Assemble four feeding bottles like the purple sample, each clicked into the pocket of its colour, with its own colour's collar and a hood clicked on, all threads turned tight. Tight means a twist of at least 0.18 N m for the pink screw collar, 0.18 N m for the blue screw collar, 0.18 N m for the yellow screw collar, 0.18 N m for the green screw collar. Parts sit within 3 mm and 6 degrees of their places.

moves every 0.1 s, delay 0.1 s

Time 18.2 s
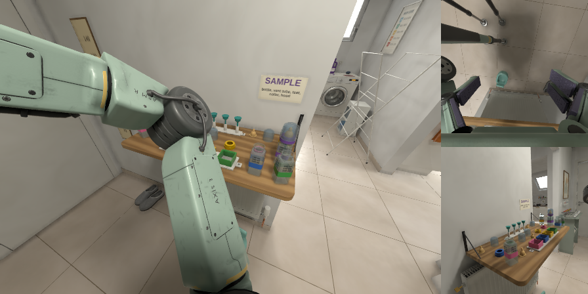C535 R426545256500600500404500530120e480528313

hold
R501502506
R502506516500499500500e510506508
R504507530500498500500e523506511
R507504544500498500500e537503511
R513501552500497500500e546501509
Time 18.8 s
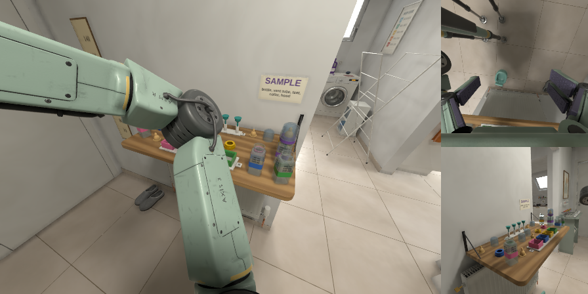C535 R428547268500600500404500527120e490530317

R518500556500497500500e551499505
R523500555500497500500e551499501
R527500554501497500500e551498497
R531500552501497500500e551498493
R536500550501497500500e550498489
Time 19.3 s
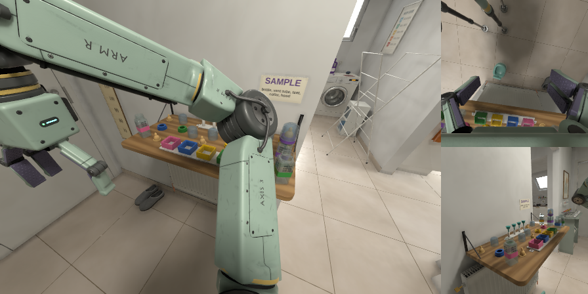C535 R441547298500600499402500522120e518530317

R540499546501497500500e549498485
R543499542501497499500e546498482
R546500539501497499500e545498478
R549500535500497500500e543499476
R552500531500497500500e541499473
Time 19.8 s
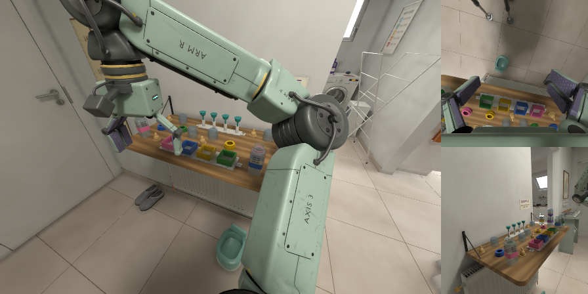C535 R466547321499600499401499516120e544530307

R553500527501496499500e538498470
R556500523501497499500e535498467
R557499518501497499500e533499466
R556499514501497499500e530499465
R552500509500497499500e524498467
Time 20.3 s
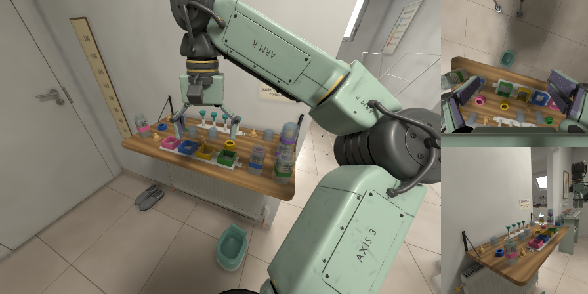C535 R496547332499600500400499510120e563530289

R542500505e518499472
R529500502500499499500e511498480
R517500501e506499488
Re502499496
hold
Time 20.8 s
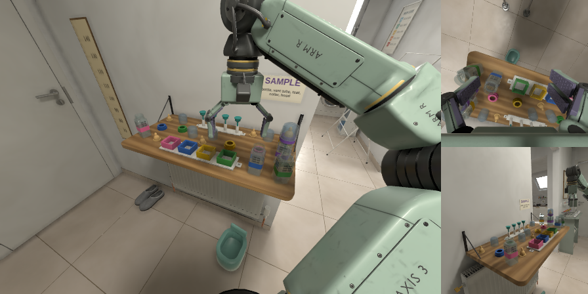C535 R510547333500600500400500508120e569529280

hold
R501500500
R505498501500505500500
R511497503500512501494
R520503505500521500500
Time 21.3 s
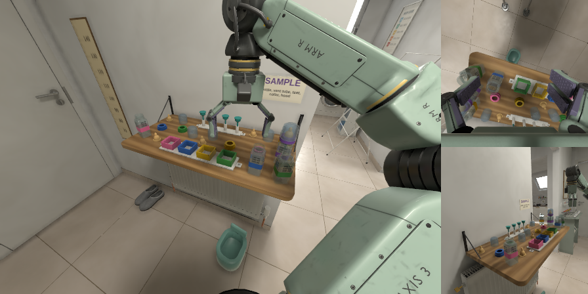C535 R513547334500600500401500516120e569529278

R528510506500528500481
R533512507500534500500e508496475
R534510507500536500477
R535510507500537500500
R537512508500538499482e508504485
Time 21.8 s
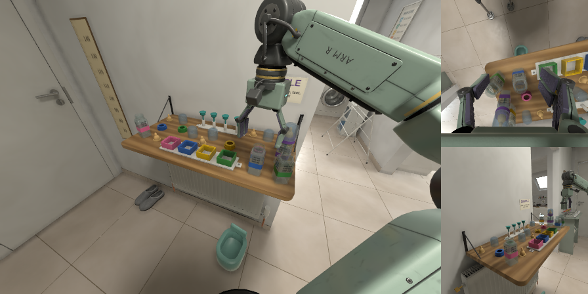C535 R530552338499600499430500571087e573527267

R537512508501537499500e512515495
R536512508501537500500e511514496
R534511508500536500500
R530508506500532500500
R523509504500524499500
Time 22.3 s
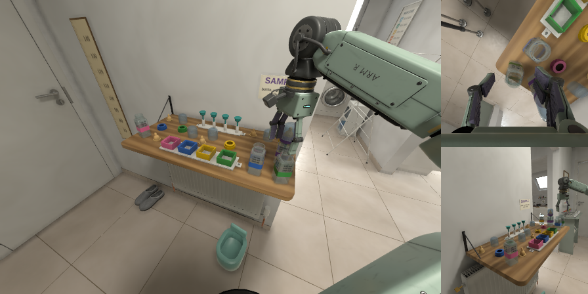C535 R549558342499600500491500600075e577531263

R515510503500515499500
R506507502
R501503500500502500500
hold
hold
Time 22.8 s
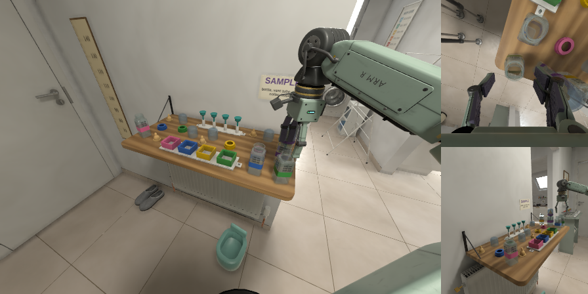C535 R553561342500600500505500600075e577531261

R500510500501499500497
R500520500501499500494
R500527500500499500500
R500530500
R500525500
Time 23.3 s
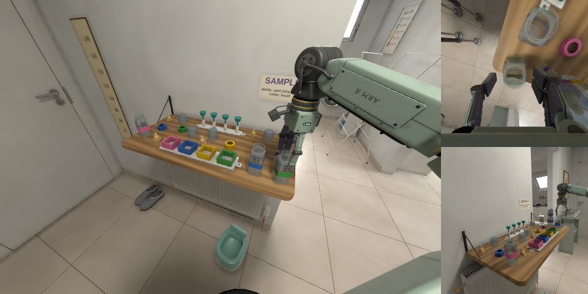C535 R553572342500600500504500600069e581536260

R500518500
R500511500
R500506500500500500497
R500502500500500500497
R500500500500500500497
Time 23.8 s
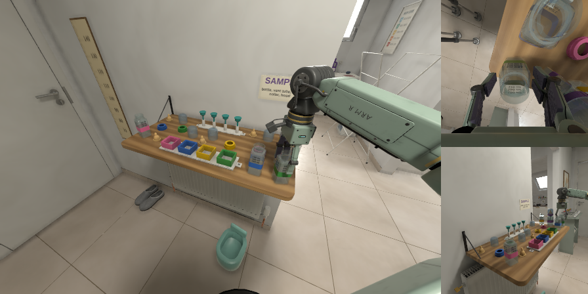C535 R553578342500600500504500600066e582538259

R500499500500500500473
hold
hold
hold
hold
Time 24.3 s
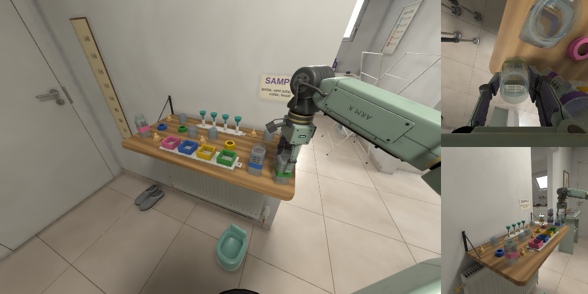C535 R553578342500600500504500600049e582538260

hold
hold
hold
hold
hold
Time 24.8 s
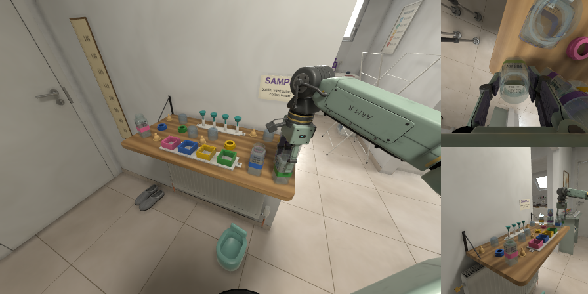C535 R553578342500600500504500600049e582538260

R498490499
R495480496500501500500
R484478488500504500500e499497499
R472480481500506500500e499497498
R460482482500508500500e493489501
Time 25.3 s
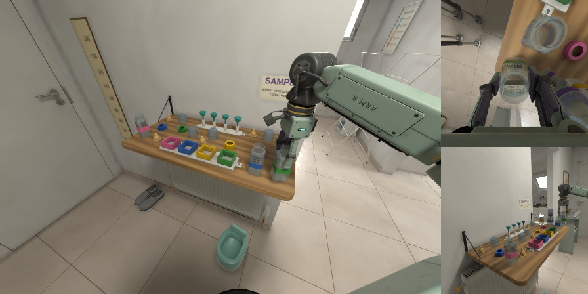C535 R546569338500600501509499600049e581536259

R451483489500509500500e491491514
R445487502499509500500e488494532
R444492515499510501500e483495544
R450495528500510501500e479499551
R460496537501509500500e476502551
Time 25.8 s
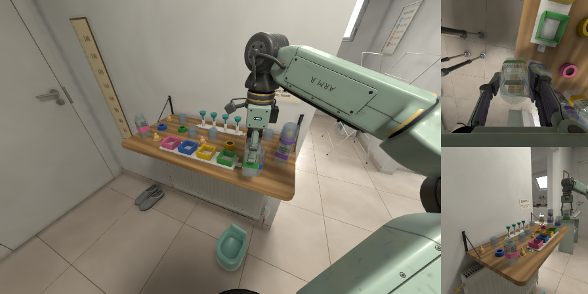C535 R518563342501600500527500596049e573532277

R470497547501508500500
R477497553501508501500
R484498546501506501500
R489501534501505500500
R493508520
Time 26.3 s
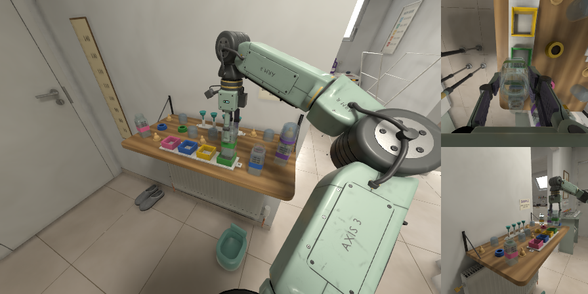C535 R506561365500600499539501592049e557531298

R498514508
R501511502501500500500
hold
hold
hold
R501510501
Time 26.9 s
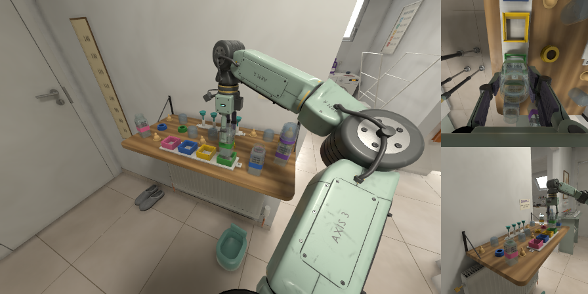C535 R505565367500600500540500592049e557533299

R502520502
R502524502
R501521501
R500514500
R500509501
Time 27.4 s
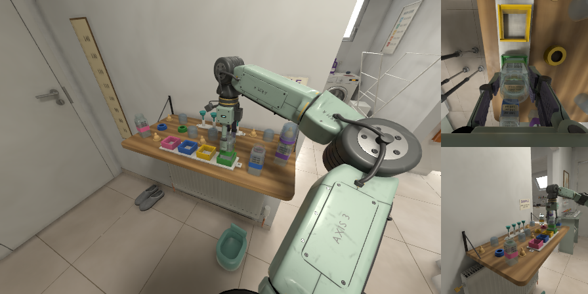C535 R506575368500600500540500592049e560537299

R500509501
R500512502
R500514502
R501517503
hold
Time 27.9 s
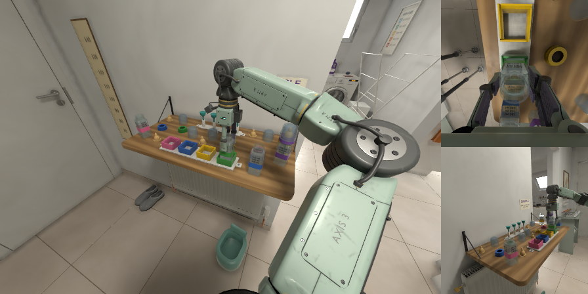C535 R506576368500600501540499592049e560538300

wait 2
R500513502
R500510502
R500507501
R500505501500500500517
R500504501
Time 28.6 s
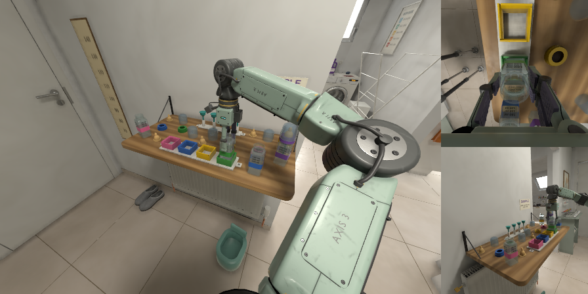C535 R506576368500600501540499592049e560537300

hold
hold
R500499499
hold
R500498500
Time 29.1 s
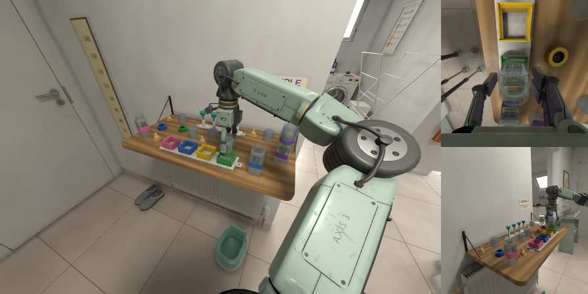C535 R506577368500600500540499592066e561538299

R500488500
R500476500
R501468500500501500500
R505467500499503500500
R517475500500510500500
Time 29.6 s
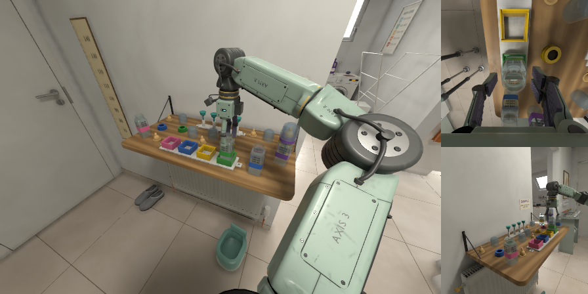C535 R506566368500600500541500591066e557533299

R530485501500517500503e508503494
R542493508500523500500e511508496
R548499516500526500505
R551501519500528500500
R551501519500529500500
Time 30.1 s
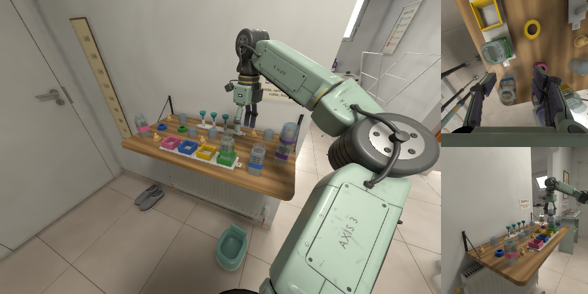C535 R526560372500600500572500569071e561534296

R552500519500528499500
R552500519500528499504
R550500518500528499500
R551501518501528499500
R547500518501526499500
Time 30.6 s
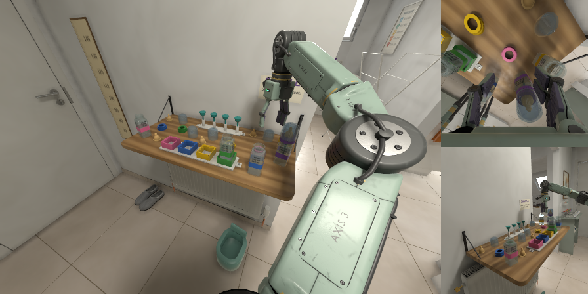C535 R555560382499600499598501522075e558535301

R542499516500523499500
R530502512500517499500
R517506508501510499500
R509504504
hold
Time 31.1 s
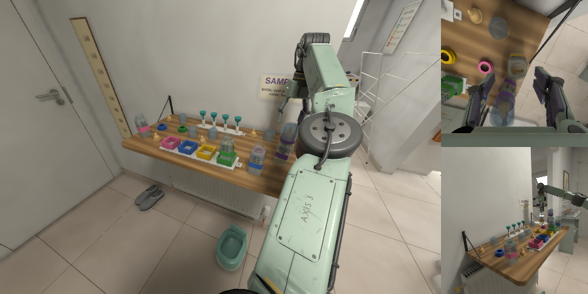C535 R572561388499600500599501489075e549538310

R499500501500500499500
hold
R500502500500500499497
R500510500
R500519499500500500494
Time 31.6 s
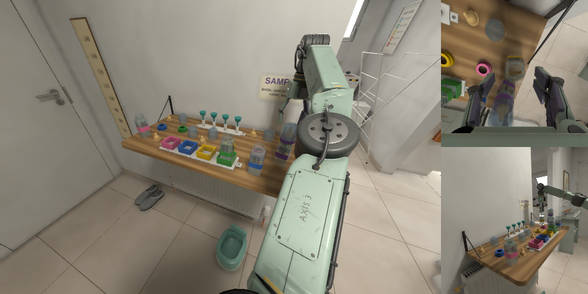C535 R572562388501600500599499489073e551539308

R500528499
R500530499
R500526500
R500519500
R500511500
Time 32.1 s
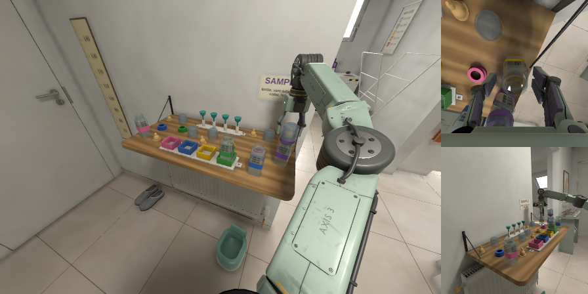C535 R572576388501600500599499489069e562544303

R500504500
hold
hold
R500500500500500500470
hold
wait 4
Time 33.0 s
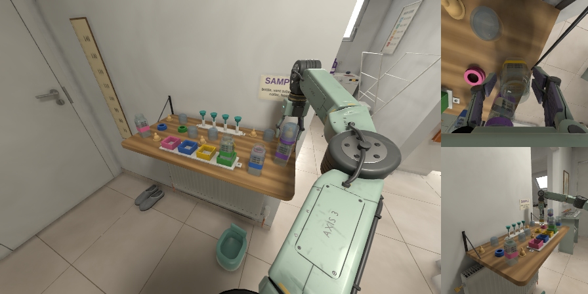C535 R572578388500600500599500489068e562544302

hold
hold
hold
hold
hold
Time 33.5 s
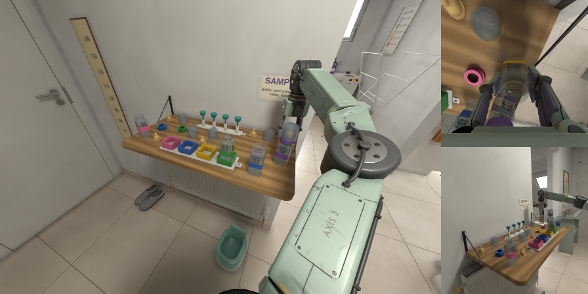C535 R572578388500600500599500489049e562544302

hold
hold
hold
R499492500
R495483500
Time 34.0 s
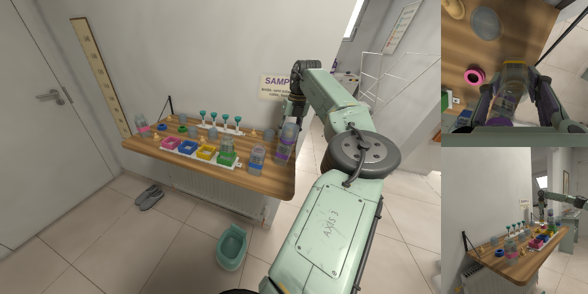C535 R572577388500600500599500489049e562544303

R483482500500502500500
R469485499500503500500
R456488499500504500500
R447489499500505500500
R442491500500505500500
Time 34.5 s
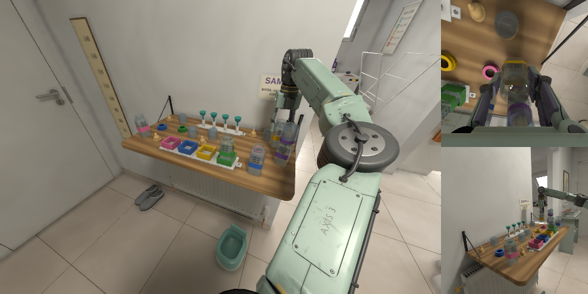C535 R556569388501600500599499484049e558538303

R441493500500506500500
R441494499500506501500
R442495499500505501500
R441495499500505501500
R440494499500505501500
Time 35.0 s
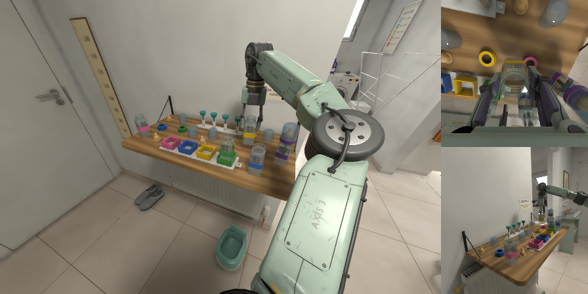C535 R524566387501600500596499474049e549534307

R442495498500505500500
R445496496500506500500
R448494489500506501500e483500510
R453493482500505501500e489500506
R466497480500504500500e495497500
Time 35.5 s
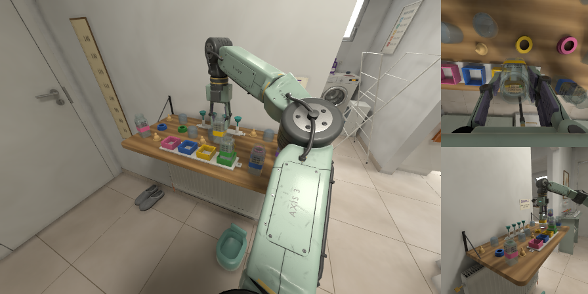C535 R493563384501600500593500463049e538532312

R476501482500503500500e500502501
R487508489499502501500e505511505
R496514496e507512505
R500511499e505507502
R500503500e502502500
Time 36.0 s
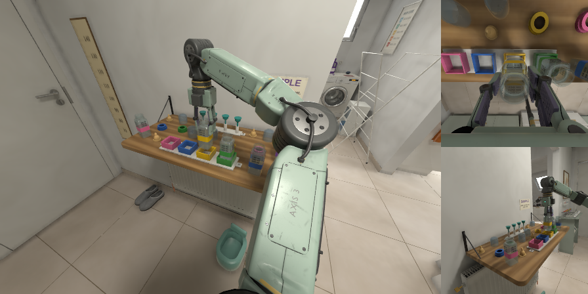C535 R484566377500600500591500460049e540536313

hold
hold
R500510500
R500519500
R500522500
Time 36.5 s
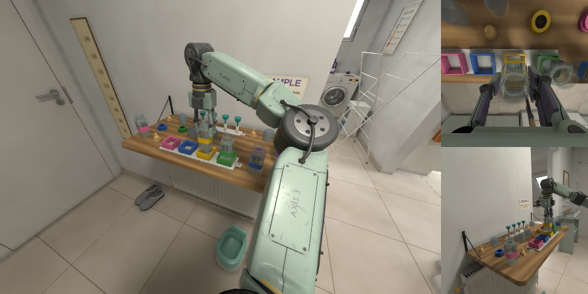C535 R484569378500600500592500460049e541537314

R501520500
R500515500
R500509500
R500509501
R500512502500500500500
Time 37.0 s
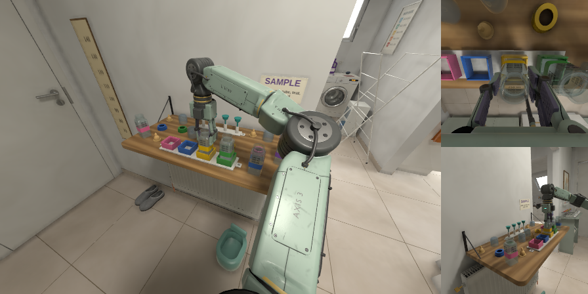C535 R484576378500600500592500460049e543540314

R500515502
R500517503
R500518503
hold
hold
